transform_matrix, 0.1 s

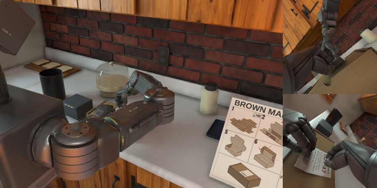R 620 30 1003, 2 8 -100, 29 95 8, 7, tips 12 29 104, 18 49 105, 3 49 105, -11 50 102, -23 52 91. L 553 30 996, 81 -2 -59, -59 1 -81, 0, tips 13 -34 104, 18 -43 105, 3 -44 105, -11 -41 102, -23 -40 92. Base. Camera -226 -523 1589, 79 42 -46, 47 -88 0
right matrix: -0.956 0.292 0.024 0.620 0.293 0.953 0.081 0.030 0.000 0.084 -0.996 1.003; gripper: 0.007; thumb: 0.012 0.029 0.104; index: 0.018 0.049 0.105; middle: 0.003 0.049 0.105; ring: -0.011 0.050 0.102; little: -0.023 0.052 0.091
left matrix: -0.027 -0.589 0.808 0.553 -1.000 0.015 -0.023 0.030 0.001 -0.808 -0.589 0.996; gripper: 0.000; thumb: 0.013 -0.034 0.104; index: 0.018 -0.043 0.105; middle: 0.003 -0.044 0.105; ring: -0.011 -0.041 0.102; little: -0.023 -0.040 0.092
base: 0.000 0.000 0.000

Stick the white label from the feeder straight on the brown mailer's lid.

right matrix: -0.956 0.291 0.023 0.601 0.292 0.953 0.082 0.029 0.002 0.085 -0.996 1.003; ring: -0.011 0.051 0.102
left matrix: -0.027 -0.589 0.808 0.553 -1.000 0.015 -0.023 0.030 0.001 -0.808 -0.589 0.997; thumb: 0.014 -0.043 0.100; index: 0.017 -0.038 0.102; middle: 0.004 -0.041 0.104; ring: -0.011 -0.041 0.101
